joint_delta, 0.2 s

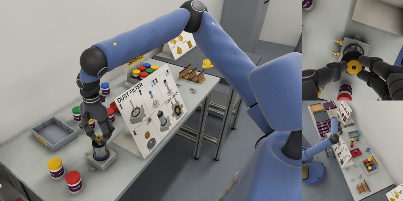R joints 124 7 -103 101 -74 31 -19, 655 149 137, 0 1 -100, -92 -39 0, 18, tips 0 -21 176, 15 20 177, -15 19 177. Torso joints 495. Base. Camera 46 486 774, 56 -60 -56, -73 -69 1

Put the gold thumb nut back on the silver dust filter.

R483502520495471491733485t500515494i500488496m500489496 T499 B500500500
